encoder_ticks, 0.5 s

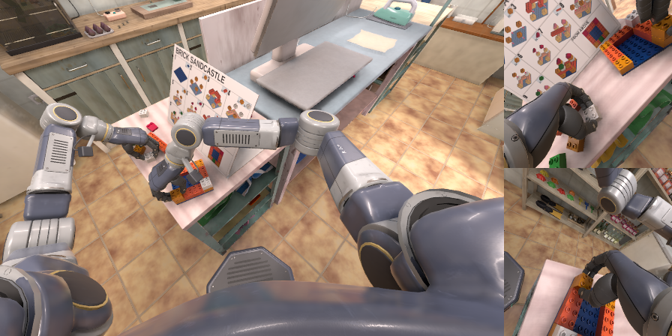R joints -3 75 -83 79 92 -61 -31, 357 188 898, -1 0 -100, -28 96 0, 25, tips 16 27 124, 24 67 125, 7 67 125, -10 42 56, -22 42 51. L joints 49 60 -52 60 81 -92 -72, 547 310 872, 0 -1 -100, -30 95 -1, 26, tips 15 -27 124, 23 -68 125, 6 -68 125, -10 -40 64, -21 -39 57. Torso joints 541. Base. Camera 101 -10 1388, 53 -9 -84, -17 -99 0
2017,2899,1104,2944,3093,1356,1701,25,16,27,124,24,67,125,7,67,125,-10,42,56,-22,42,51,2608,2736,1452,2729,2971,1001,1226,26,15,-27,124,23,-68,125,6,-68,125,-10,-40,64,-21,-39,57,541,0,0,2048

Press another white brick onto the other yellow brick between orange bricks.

2018,2887,1086,2932,3093,1374,1684,10,20,66,106,21,47,118,5,47,116,-10,42,57,-21,41,51,2608,2784,1454,2741,3005,974,1265,11,19,-65,107,21,-48,119,5,-48,117,-10,-40,59,-20,-40,54,540,0,0,2048
